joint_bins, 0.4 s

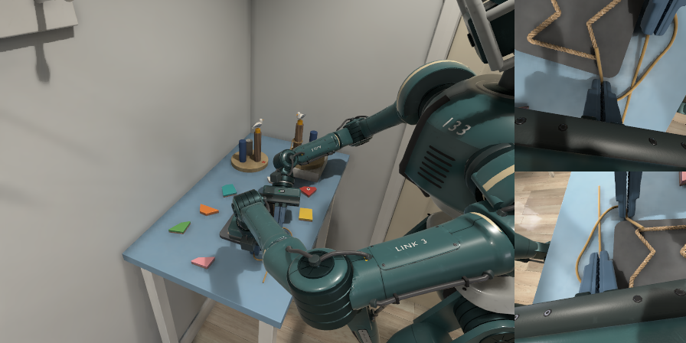R joints 28 41 -49 98 -90 58 -62, 415 -81 29, 1 76 -65, 100 -2 0, 2. L joints 72 18 -97 79 -95 63 -40, 471 3 20, -4 -26 -97, -98 17 0, 3. Torso joints 403. Base. Camera 394 585 673, 11 -82 -56, -99 -14 2

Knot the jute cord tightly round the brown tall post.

149 112 129 97 141 149 110 0 117 146 137 143 145 119 84 1 128 128 128 128
